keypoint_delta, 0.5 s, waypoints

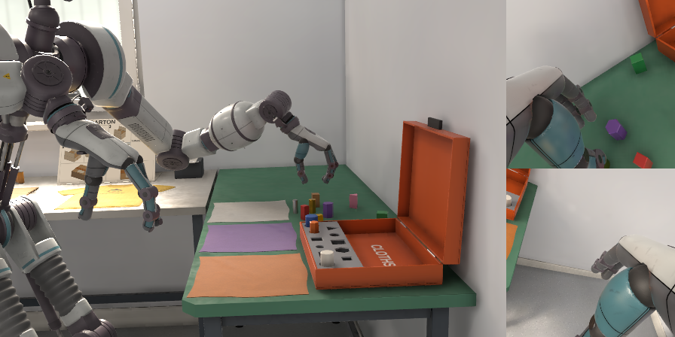R -242 238 913, 0 100 0, 91 0 -41, 119, tips 21 -14 152, 30 130 154, 6 130 155. L 179 339 1660, 0 100 0, -100 0 -2, 45, tips 21 -26 153, 30 -90 154, 5 -90 154. Camera 461, -1 18 98, 100 4 0

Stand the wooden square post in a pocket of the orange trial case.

R500500500500500500500500500t500500500i500500500 L512517602500500500500500502t500500500i500500500m500500500
